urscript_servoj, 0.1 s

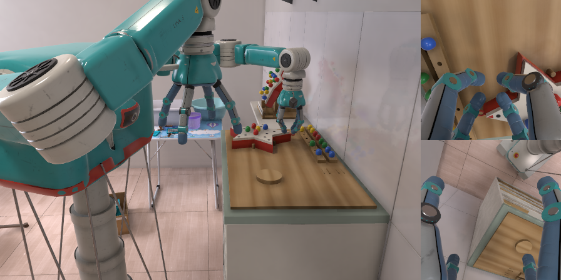R joints 87 46 -47 106 103 -113 -7, 394 -145 247, 0 0 -100, 1 100 0, 126, tips 0 -73 123, 72 0 123, 0 72 123, -72 0 123. L joints 72 65 -64 88 -89 91 -88, 509 343 88, -1 0 -100, -59 -81 1, 23, tips 0 19 123, 18 0 123, 0 -18 123, -18 0 123. Torso joints 483. Base. Camera 603 -685 436, -31 88 -36, 95 32 -2
servoj([1.5229, 0.7994, -0.8189, 1.8554, 1.8012, -1.9807, -0.1296]) # right
rq_move(0) # right
set_thumb([0.000, -0.073, 0.123]) # right
set_index([0.072, 0.000, 0.123]) # right
set_middle([0.000, 0.072, 0.123]) # right
set_ring([-0.072, 0.000, 0.123]) # right
servoj([1.2594, 1.1297, -1.1187, 1.5385, -1.5525, 1.5899, -1.5325]) # left
rq_move(208) # left
set_thumb([0.000, 0.019, 0.123]) # left
set_index([0.018, 0.000, 0.123]) # left
set_middle([0.000, -0.018, 0.123]) # left
set_ring([-0.018, 0.000, 0.123]) # left
set_torso([0.483])
set_base([0.000, 0.000, 0.0000])

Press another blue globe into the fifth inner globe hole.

servoj([1.3247, 0.9604, -1.1423, 1.2536, -1.5931, 1.5952, -1.4958]) # left
rq_move(205) # left
set_index([0.019, 0.000, 0.123]) # left
set_middle([0.000, -0.019, 0.123]) # left
set_ring([-0.019, 0.000, 0.123]) # left
set_base([0.000, 0.000, 0.0001])
